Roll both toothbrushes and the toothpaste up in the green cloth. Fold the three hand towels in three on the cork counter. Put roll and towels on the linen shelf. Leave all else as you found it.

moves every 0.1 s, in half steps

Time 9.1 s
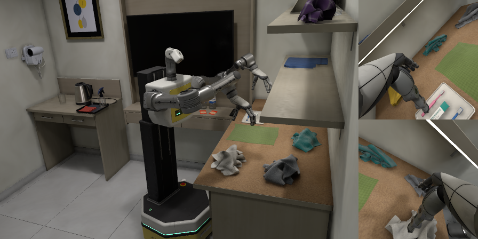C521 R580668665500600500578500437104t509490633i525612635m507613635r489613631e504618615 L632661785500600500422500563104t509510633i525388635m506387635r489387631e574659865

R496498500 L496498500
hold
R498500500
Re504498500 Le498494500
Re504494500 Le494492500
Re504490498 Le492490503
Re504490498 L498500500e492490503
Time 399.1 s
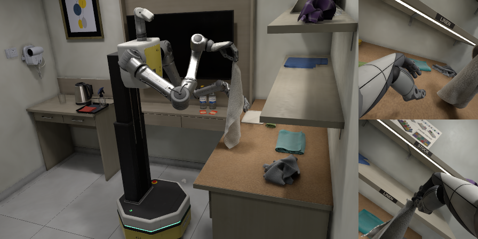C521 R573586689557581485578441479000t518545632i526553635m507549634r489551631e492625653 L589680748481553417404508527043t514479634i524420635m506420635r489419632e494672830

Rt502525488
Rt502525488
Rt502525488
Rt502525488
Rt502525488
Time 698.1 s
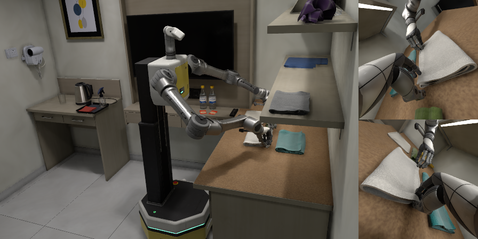C521 R616716682526596507557478579007t517540634i526567636m506559635r489557631e512655621 L639713739513596474515524596045t514480634i525419635m506418635r488418631e588650844

Rt501511497 L499502492
Rt501511496 L500502494
Rt501511496 L500506496
Rt501511497 L498506498
Rt501511497 L498506500
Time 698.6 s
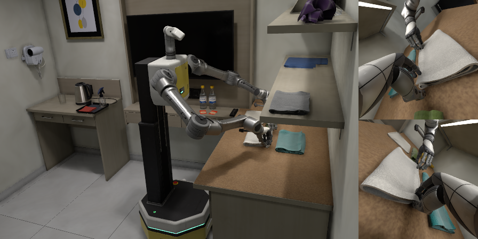C521 R616716682526596507557478579007t517540634i526567636m506559635r489557631e512655621 L639715737513596474515524596045t514480634i525419635m506418635r488418631e588651842

Rt501511497 L498504500
Rt501511496
Rt501511496 L498500498
Rt501511497
Rt501511497
Rt501511497
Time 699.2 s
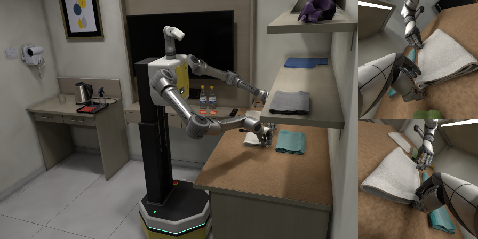C521 R616716682526596507557478579007t517540634i526567636m506559635r489557631e512655621 L639715737513596474515524596045t514480634i525419636m506418635r488418631e588652842

Rt501511496
Rt501511496 Lt500500501i500500501
Rt501511496 L498500500
Rt501511497 L498502500
Rt501511497
Rt501511497
Rt501511497 L500504498i500500499
Rt501511496
Rt501511496
Rt501511496 L498502500
Rt501511497 Lt500500499
Rt501511497
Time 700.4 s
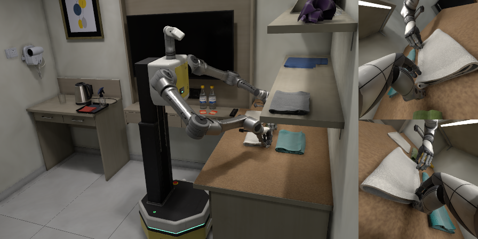C521 R616716682526596507557478579007t517540634i525567635m506559635r489557631e512655621 L639715737513596474515524596045t514479634i525419635m506418635r488418631e588652842

Rt501511497
Rt501511496
Rt501511496
Rt501511496 L498502498
Rt501511497 Li500501500
Rt501511497
Rt501511497 Lt500500501
Rt501511497 L498504500
Rt501511496
Rt501511496
Rt501511496
Rt501511497 L498504498
Rt501511497
Rt501511497 Lt500501500
Rt501511496
Rt501511496 Lt500499500i500501500m500501500r500501500
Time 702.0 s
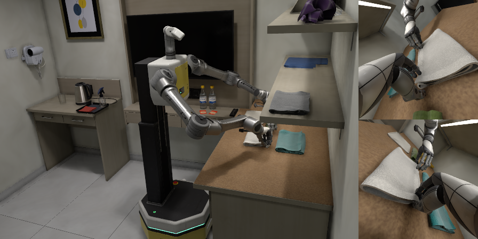C521 R616716682526596507557478579007t517540634i525567636m506559635r489557631e512655621 L639715737513596474515524596045t514480634i525419635m506418635r488418631e588652842

Rt501511497 Lt501495500i500504500m500504500r500505500
Rt501511497 L498502500i500504500m500504500
Rt501511497 Li500504500m500504500r500505500
Rt501511496 Lt501495500i500504500m500504500r500505500
Rt501511496 Li500504500m500504500r500505500
